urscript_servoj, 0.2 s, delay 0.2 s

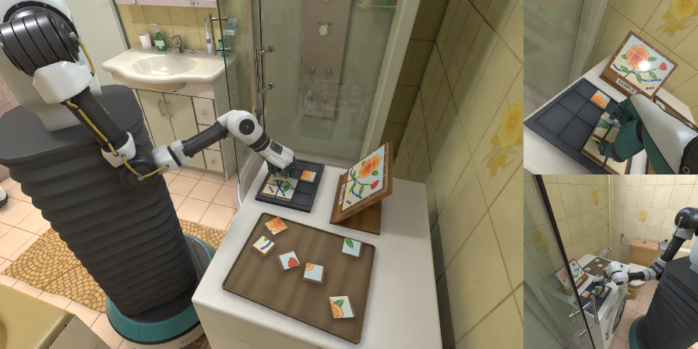R joints 8 2 96 -18 -72 46, 487 -290 60, 9 10 -99, 74 -67 0, 28, tips 15 17 125, 15 74 125, 7 45 63, -10 43 56, -22 41 51. Torso joints 445. Base. Camera 108 -892 674, 34 67 -66, 88 -48 -4
servoj([0.1358, 0.0278, 1.6828, -0.3212, -1.2552, 0.8033])
rq_move(181)
set_thumb([0.015, 0.017, 0.125])
set_index([0.015, 0.074, 0.125])
set_middle([0.007, 0.045, 0.063])
set_ring([-0.010, 0.043, 0.056])
set_little([-0.022, 0.041, 0.051])
set_torso([0.445])
set_base([0.000, 0.000, 0.0000])

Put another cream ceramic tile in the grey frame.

servoj([0.2037, -0.1322, 1.5104, -0.5559, -1.1993, 0.9488])
rq_move(222)
set_thumb([0.016, 0.032, 0.122])
set_index([0.016, 0.059, 0.122])
set_little([-0.021, 0.041, 0.052])
